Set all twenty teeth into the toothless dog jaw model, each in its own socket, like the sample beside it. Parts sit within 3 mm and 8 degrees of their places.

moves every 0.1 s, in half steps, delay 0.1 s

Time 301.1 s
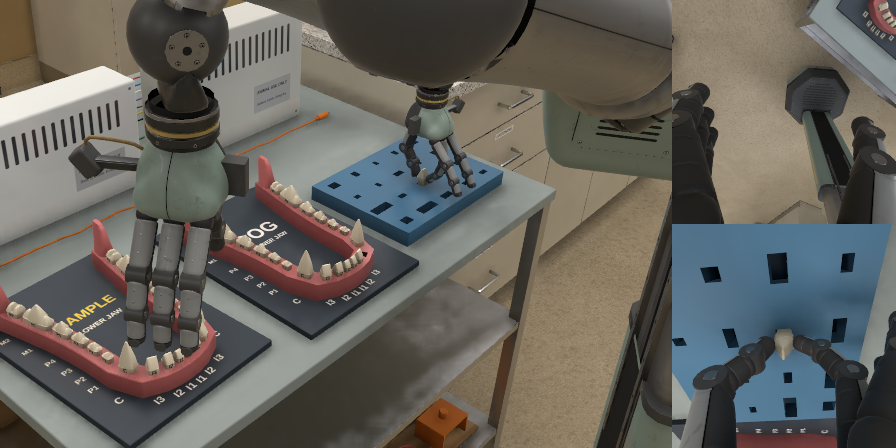C533 R551708621500600500576500435015t500483645i523594636m500516647r477593636e593573616 L473622409501600500518500598126t500576645i523426647m500426647r477426647e512533350

R498458489500498500500
R491442478500496500500
R480438456500492500500
R471448434500488500500
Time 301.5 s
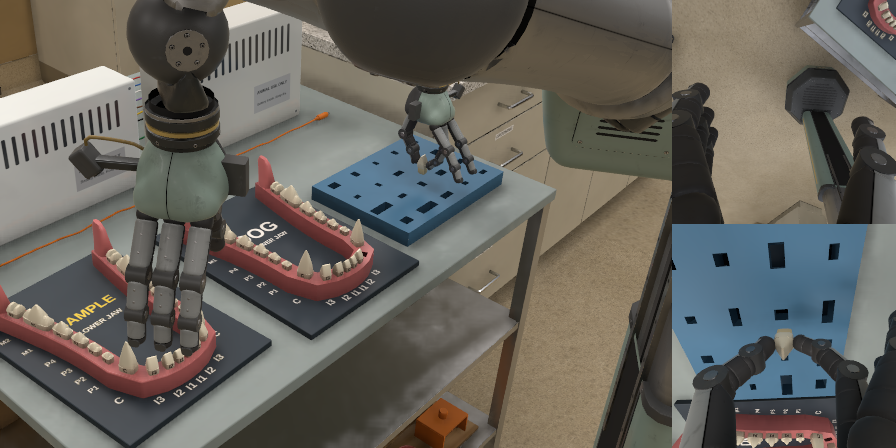C533 R550700619500600500577500436015t500483645i523594636m500516647r477593636e597568616 L473622409501600500518500598126t500576645i523426647m500426647r477426647e512533350

R461464415500484500500
R458482407500482500500
R455494402500482500500
R457498405499482502500
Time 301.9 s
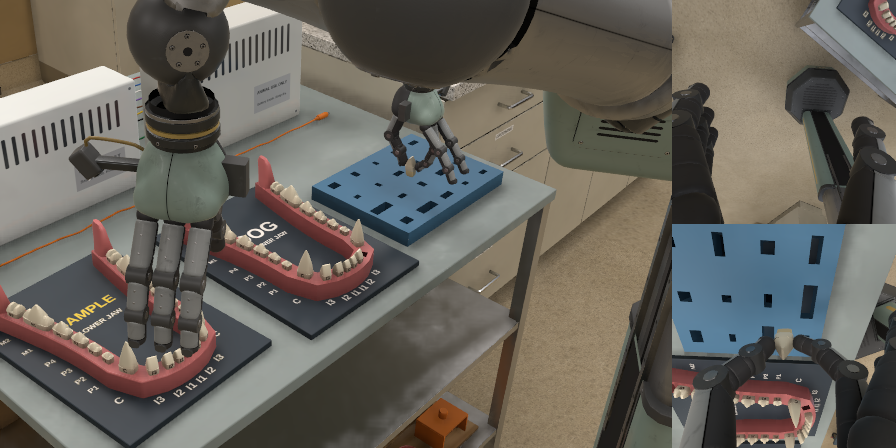C533 R541692599500600500585501447015t500483645i523594636m500516647r477593636e595568616 L473623409501600500518500598126t500576645i523426647m500426647r477426647e512533350

R457498405499482502500e441536499
R459498405500482500500e429536497
R457498405500482500500e419536493
R459500404500482500500e418542486
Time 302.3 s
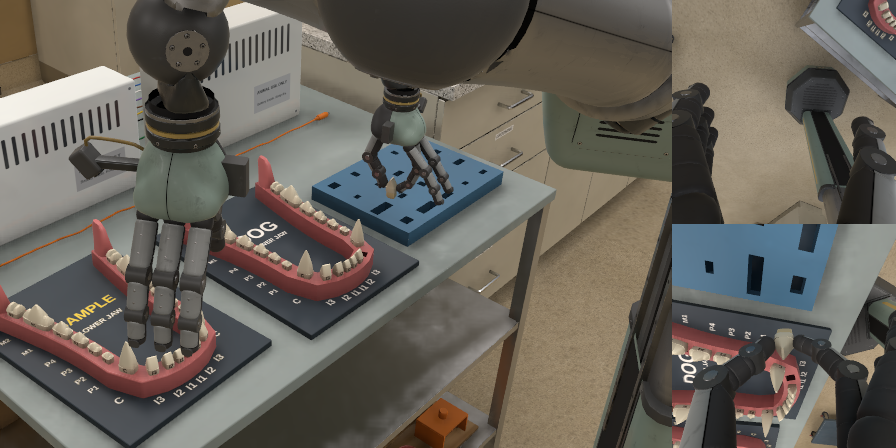C533 R532691579499600500591501459015t500483645i523594636m500516647r477593636e583575616 L473622409501600500518500598126t500576645i523426647m500426647r477426647e512533350

R457500405502482501500e415542483
R461502411500484500500
R467510428499486502500
R478522449499490502500
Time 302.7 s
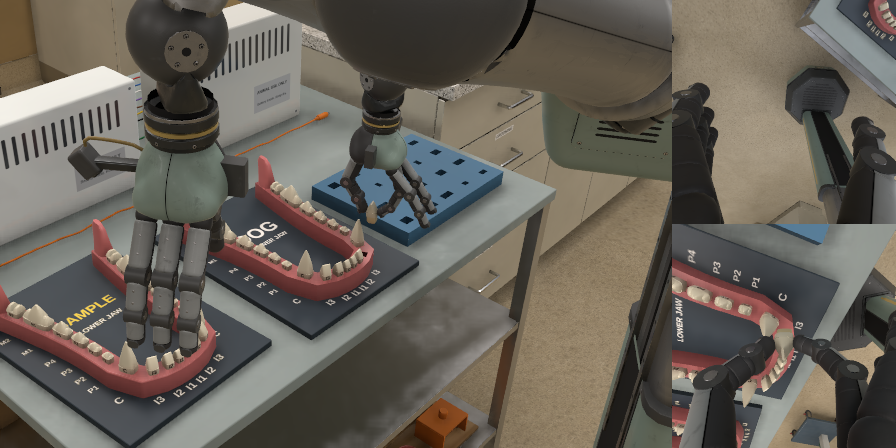C533 R523692559499600500596501471015t500483645i523594636m500516647r477593636e565584612 L473623409501600500518500598126t500576645i523426647m500426647r477426647e512533350

R492532471500494500500
R498538489
R501530498
R502520501
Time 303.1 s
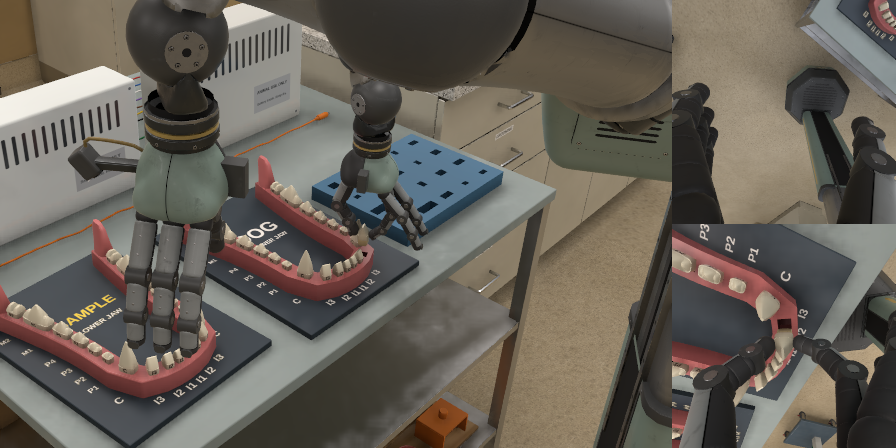C533 R520699553499600500597501475015t500483645i523594636m500516647r477593636e558590607 L473623409501600500518500598126t500576645i523426647m500426647r477426647e512533350

hold
hold
R503498499
hold
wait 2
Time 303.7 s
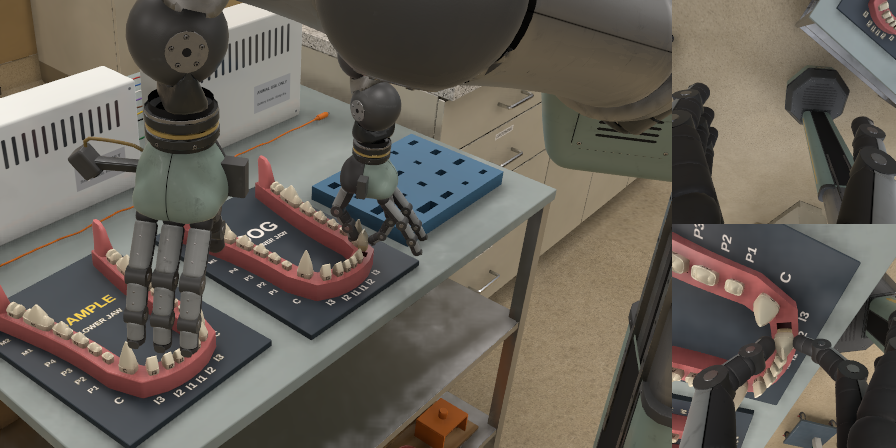C533 R520701553498600500597502474015t500483645i523594636m500516647r477593636e557592607 L473623409501600500518500598126t500576645i523426647m500426647r477426647e512533350

R502500501
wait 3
R504500501499500504500
R504506501497498507500
R504508501497498507500
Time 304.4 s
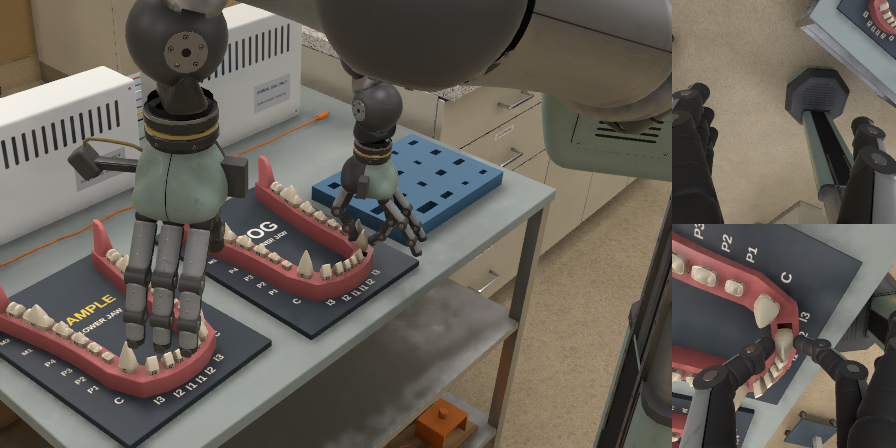C533 R520702554497600500597503474015t500483645i523594636m500516647r477593636e558591607 L473623409501600500518500598126t500576645i523426647m500426647r477426647e512533350

R504506501
R502506501
R500508500
R501508498
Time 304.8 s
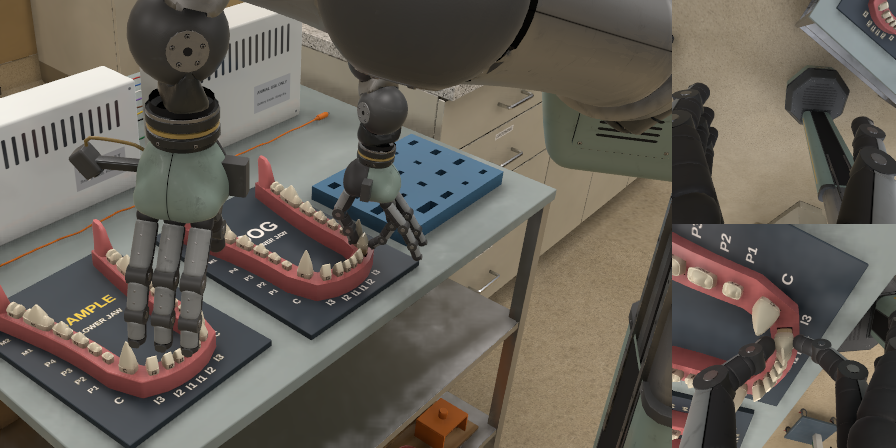C533 R520703554494600499597505475015t500483645i523594636m500516647r477593636e561592608 L473623409501600500518500598126t500576645i523426647m500426647r477426647e512533350

R503508499
R503510499
R502510501
R502508501
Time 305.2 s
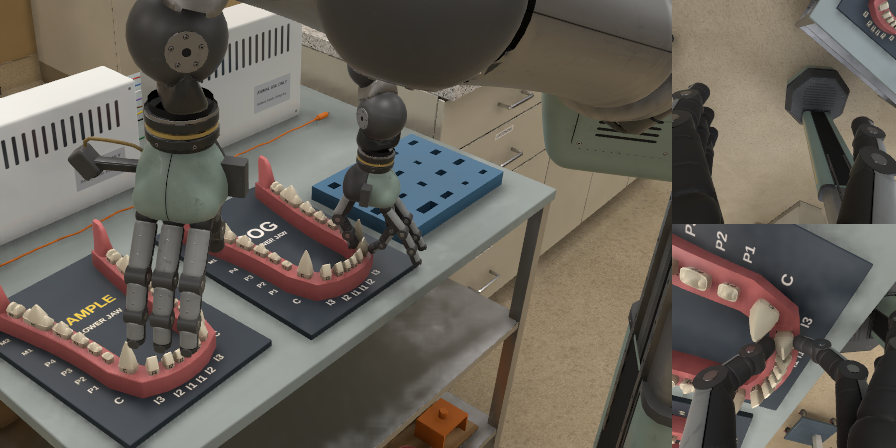C533 R520706554494600499597505475015t500483645i523594636m500516647r477593636e560593608 L473623409501600500518500598126t500576645i523426647m500426647r477426647e512533350

hold
hold
hold
Rt500502499m500497499r500500501
